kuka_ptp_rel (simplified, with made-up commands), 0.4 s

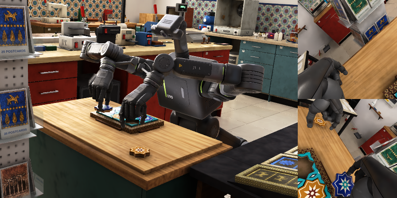R joints 127 21 -88 92 81 -70 46, 596 22 84, 0 0 -100, 87 49 0, 33, tips 15 13 124, 16 78 126, 7 44 63, -10 42 57, -22 41 52. L joints 140 49 -107 98 86 -66 44, 629 225 82, -1 0 -100, -99 12 1, 43, tips 15 -7 124, 15 -87 126, 6 -43 74, -10 -40 66, -22 -39 59. Torso joints 88. Base. Camera 1459 1096 489, -69 -67 -26, -71 70 7

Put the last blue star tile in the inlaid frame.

R: PTP_REL {A1 2.54, A2 -11.90, A3 -1.18, A4 1.44, A5 -3.66, A6 -4.52, A7 18.69}
R: GRIP(17.5)
R: SET_ring({ring_x -0.9, ring_y 1.1, ring_z -0.9})
L: PTP_REL {A1 -2.81, A2 2.06, A3 -1.82, A4 -10.77, A5 -0.06, A6 2.74, A7 -6.91}
L: GRIP(42.8)
SET_torso({t1 -1.0})
